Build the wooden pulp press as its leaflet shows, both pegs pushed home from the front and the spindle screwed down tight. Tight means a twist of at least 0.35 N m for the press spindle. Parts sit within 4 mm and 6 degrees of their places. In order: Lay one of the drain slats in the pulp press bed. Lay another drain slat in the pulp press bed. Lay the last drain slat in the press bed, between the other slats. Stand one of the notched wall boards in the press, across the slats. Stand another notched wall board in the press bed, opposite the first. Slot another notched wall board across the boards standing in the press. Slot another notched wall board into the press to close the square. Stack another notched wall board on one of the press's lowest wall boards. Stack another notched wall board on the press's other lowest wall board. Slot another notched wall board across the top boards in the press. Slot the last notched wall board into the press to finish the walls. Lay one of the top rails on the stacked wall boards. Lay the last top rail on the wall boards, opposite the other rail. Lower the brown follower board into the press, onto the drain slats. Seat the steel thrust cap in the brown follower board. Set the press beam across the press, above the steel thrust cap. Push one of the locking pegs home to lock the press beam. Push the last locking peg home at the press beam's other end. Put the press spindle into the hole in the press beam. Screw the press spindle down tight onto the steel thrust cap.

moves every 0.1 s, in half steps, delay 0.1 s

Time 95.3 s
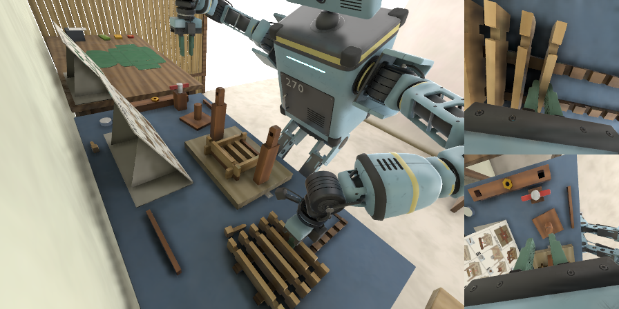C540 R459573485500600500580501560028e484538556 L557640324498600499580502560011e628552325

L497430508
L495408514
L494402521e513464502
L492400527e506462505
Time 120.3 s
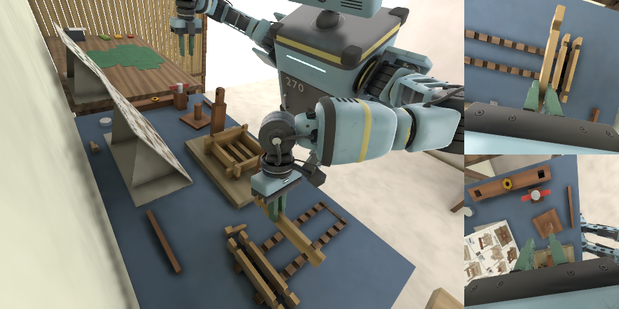C540 R459573485500600500580500560028e484538556 L538605326518595475420500440011e603535331

L498400549
L498408556
L497420560500506500500
L497436560500512500500e492462517
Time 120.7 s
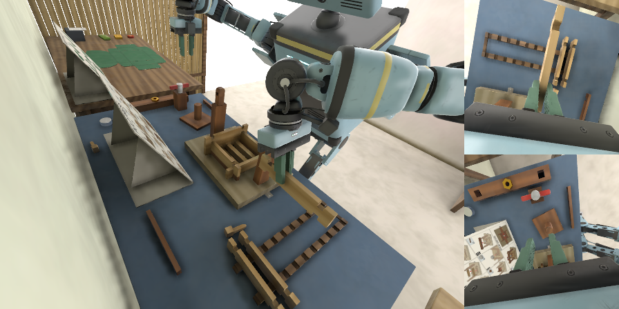C540 R459573485500600500580500560028e484538556 L538584337518595475420499440011e603526334

L497458550501522498500e495470514
L498476536501532498500
L497484530500536500500
L497484530500536500500
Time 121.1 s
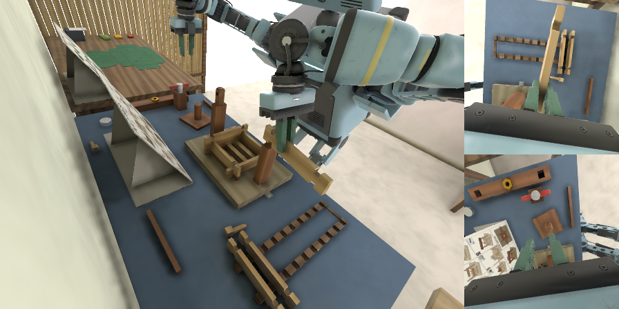C540 R459573485500600500580501560028e484538556 L537575348513595472409500457011e603521336

L496486532500536500500
L495488534500536500500
L496492535500536500500
L496494535502536501500
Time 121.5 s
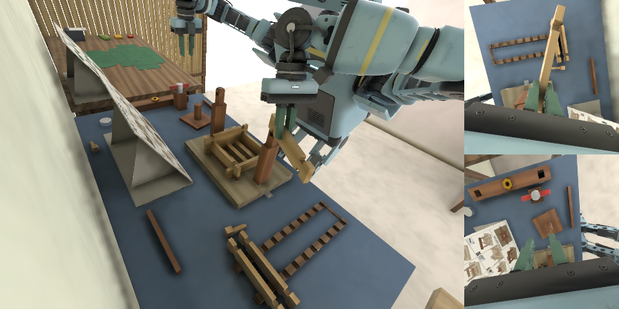C540 R459573485500600500580501560028e484538556 L536573355505595469401500484011e603520336

L496494535502536501500e502492504
L496496535500536500500e502490504
L498496536500538500500
L495498536500538500500
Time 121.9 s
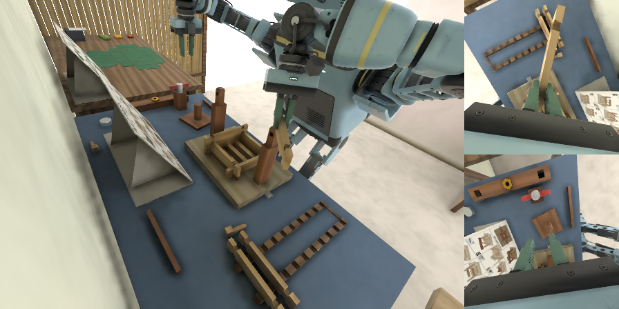C540 R459573485500600500580501560028e484538556 L536572363496595469401500513011e603519337

L496500535501536498500
L497500538501536498500
L497502538500536500500
L497502538500536500500
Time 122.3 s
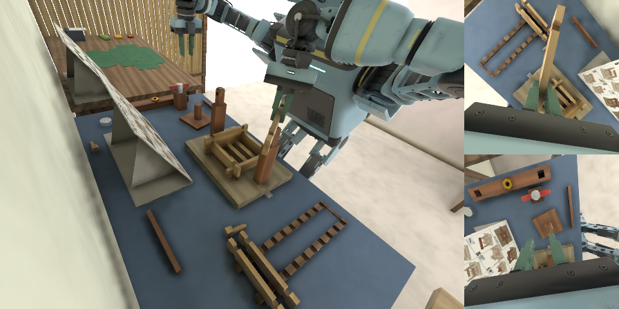C540 R459573485500600500580501560028e484538556 L535571371488595472409500541011e602519337

L497504538500536500500
L497506538500536500500e496498502
L498508536500538500500
L498510536500536500500
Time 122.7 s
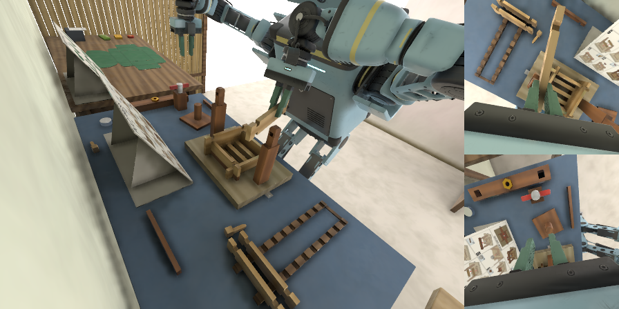C540 R459573485500600500580500560028e484538556 L535573380480595476424501565011e600519338

L498520543502530501500
L497534550500524500500
L498560553500514500500
L497586550e446524515
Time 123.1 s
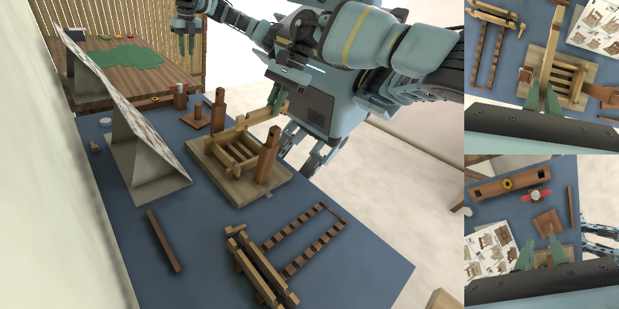C540 R459573485500600500580501560028e484538556 L534579390476595481439501579011e593522339

L498600533
L499604514
L500604503
L500598500e474554501
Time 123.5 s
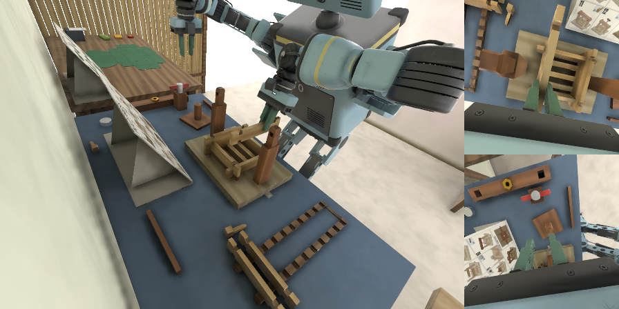C540 R459573485500600500580501560028e484538556 L534601396476595481440500580011e584533340

L502576501
L502548501
L500524500
hold
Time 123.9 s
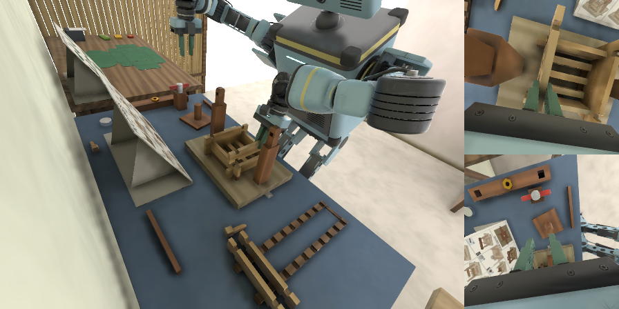C540 R459573485500600500580501560028e484538556 L534616396476595481440500580011e581540340

L500500500
hold
hold
L501504498
L501508498
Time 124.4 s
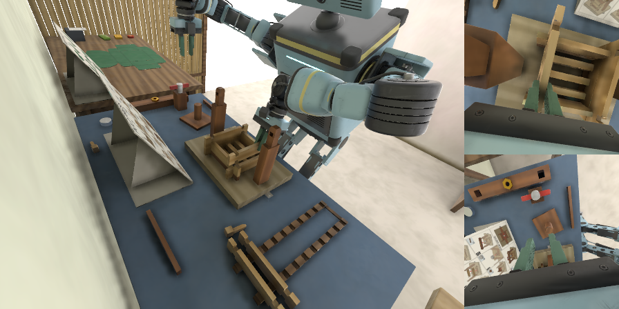C540 R459573485500600500580501560028e484538556 L534617396476595481440500580011e581541340

L503510500
L502510501
L500510500
L500510500
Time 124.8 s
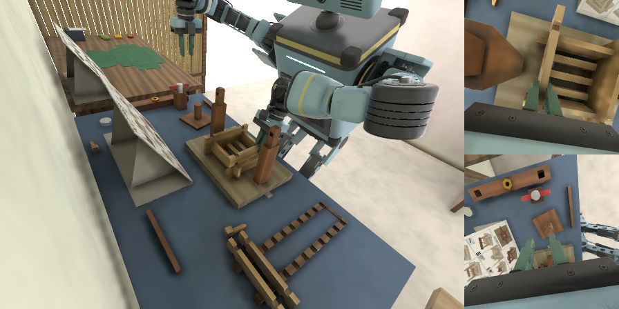C540 R459573485500600500580501560028e484538556 L534619396476595481440500580011e581542340

L500512500
L500512500
L500510500
L500512500501500498500
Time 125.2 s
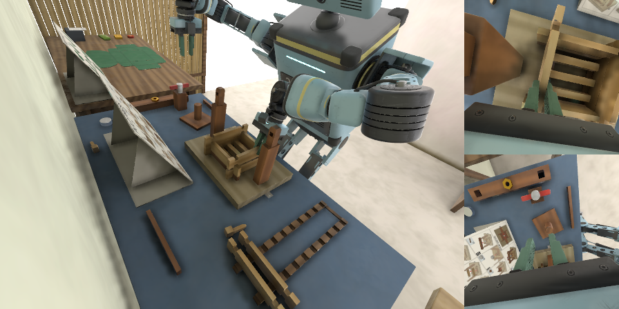C540 R459573485500600500580501560028e484538556 L535622396475595481440500580011e580544340

L500512500
L500510500
L500510500
L500500500500500500500
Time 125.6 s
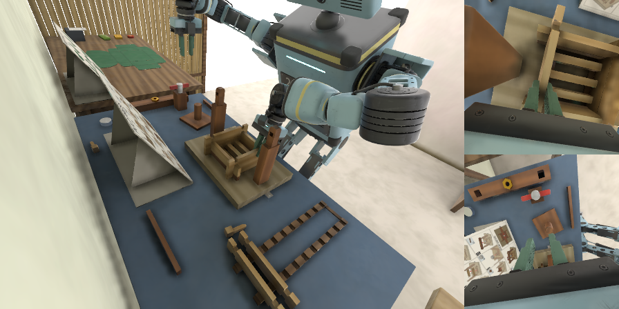C540 R459573485500600499580501560028e484538556 L534623396475595481440500580011e580545340

L500500500501500498500
hold
hold
hold
hold
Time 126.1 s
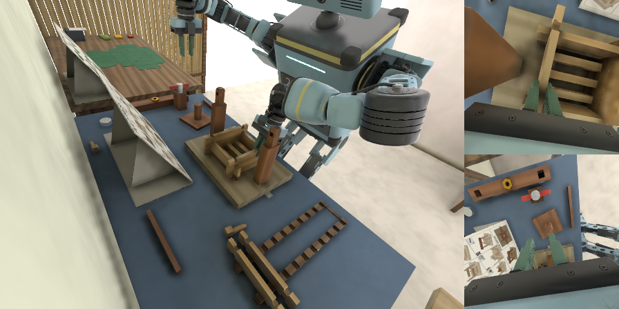C540 R459573485500600500580501560028e484538556 L534623396475595482440500580011e580545340

L502500501500500500515
L502500501501500498500
hold
hold
hold
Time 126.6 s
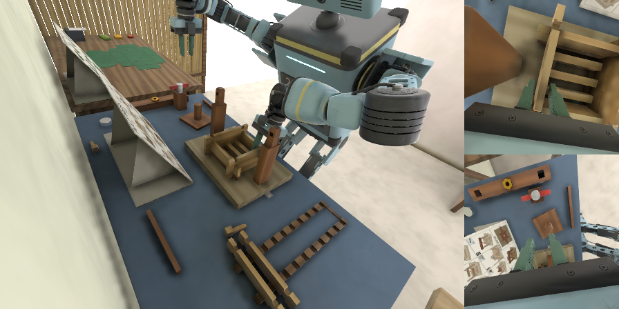C540 R459573485500600500580501560028e484538556 L534623396476595482440500580026e580545340

hold
L500466500
L501428498
Re500500500 L501406498e520438500
L500398500e522432504
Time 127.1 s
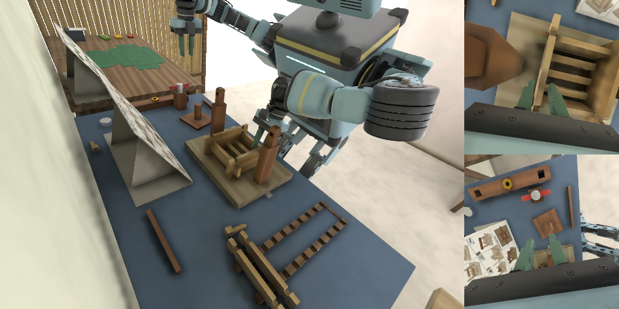C540 R459573485500600500580501560028e483538556 L535613396476595482440500580026e583537340

L499396502501508498500
L501400498502514497500
L500404493501524496500
L500410483502532494500
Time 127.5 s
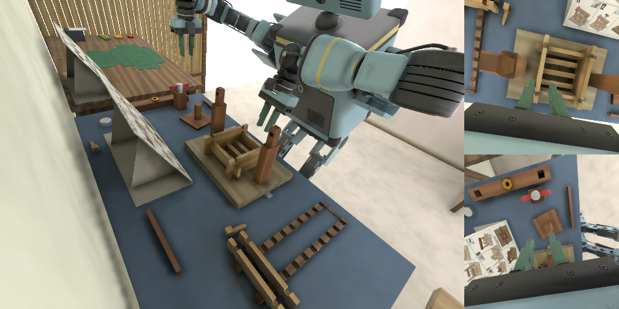C540 R459573485500600499580501560028e483538556 L535590396476596485446500584026e591526339

L500418467503534492500
L500428450503534492500e554490481
L500444433502536494500e556502479
L500464420500536493500e552516477
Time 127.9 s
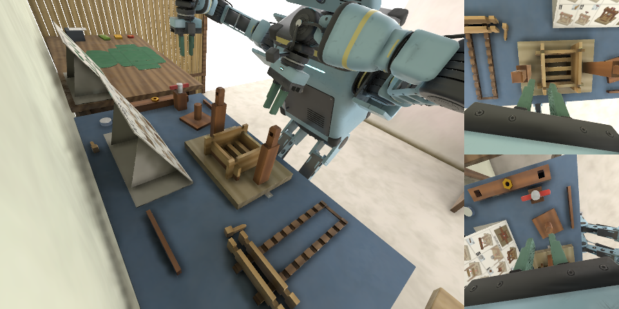C540 R459573485500600499580501560028e484538556 L534572387477597493470500595026e603524335

L500482413500536493500e547526478
L501492408500536493500e543528480
L502500407500534493500e535528484
L500502407500534493500e527524488
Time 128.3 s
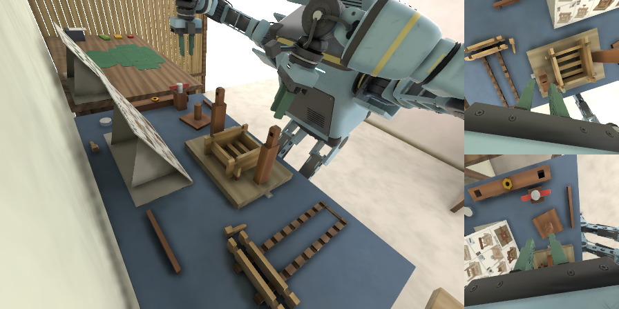C540 R459573485500600499580501560028e483538556 L534568368481598500497500600026e612530330

L500500407499536492500e519518492
L501502408498536493500e512516494
L503502410498536493500e508512496
L502502407498536493500
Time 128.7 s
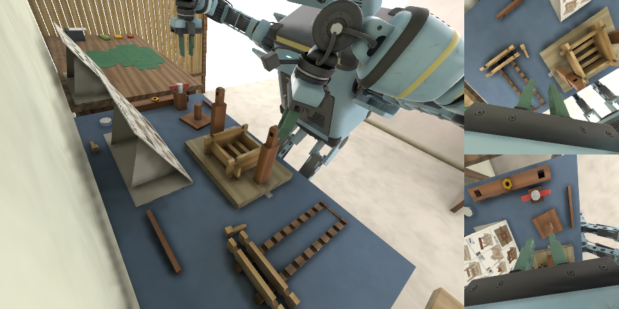C540 R459573485500600500580501560028e483538556 L534568347487599504524499597026e615534329

L501502408498534493500
L498504409496534495500
L498512409495536494500
L500524413495536494500
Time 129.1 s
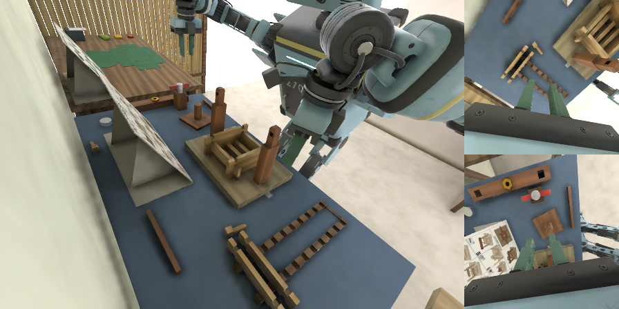C540 R459573485500600500580501560028e483538556 L534569326493600505549499587026e612536329

L500542423496536495500
L499560432495536496500e483516500
L500576447494536495500
L500586467494532495500
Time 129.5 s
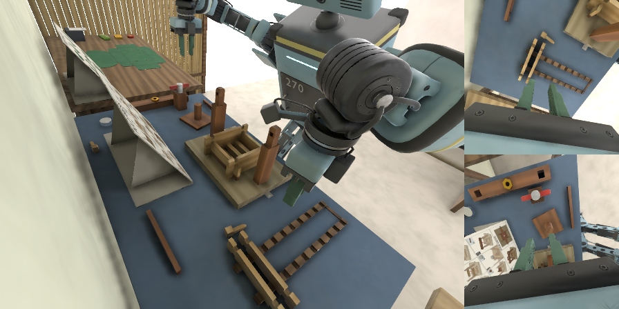C540 R459573485500600500580501560028e483538556 L534579309498600503571499571026e609540329

L499598484494522498500
L499602494497510500500
L501604498e504542495
L500604500e500540497
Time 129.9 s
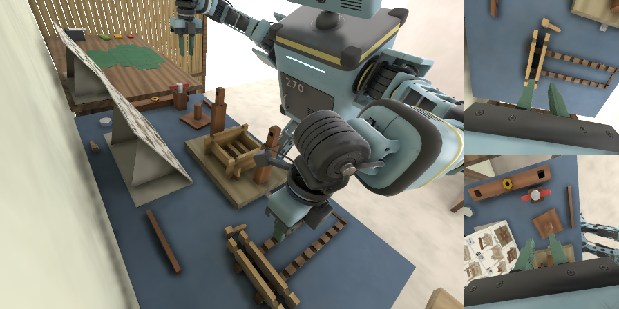C540 R459573485500600500580501560028e483538556 L534602306500600501580499560026e609550327

L500604500e500540500
L500606500e496542502
L500602500e492542504
L500594500
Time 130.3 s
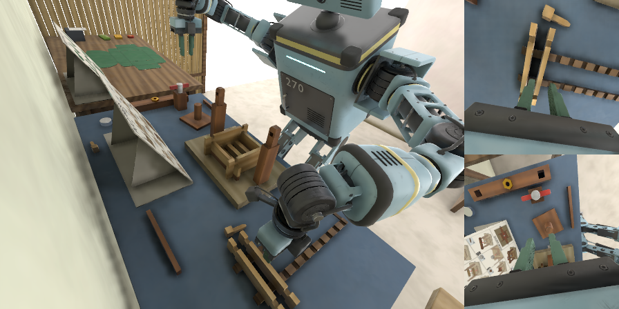C540 R459573485500600500580501560028e483538556 L534625306500600501580499560026e608560328

L500570500
L502548501
L500524500
hold
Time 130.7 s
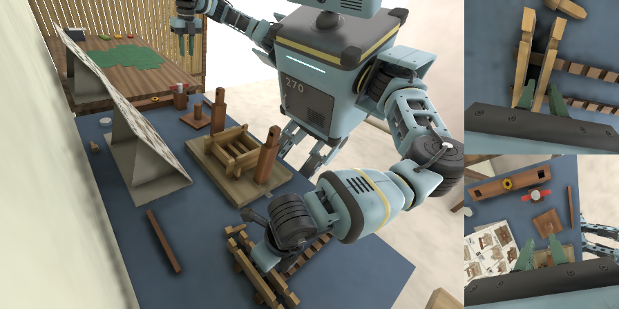C540 R459573485500600500580501560028e483538556 L534639306500600501580499560026e606565329

hold
L500500500498500499500
hold
hold
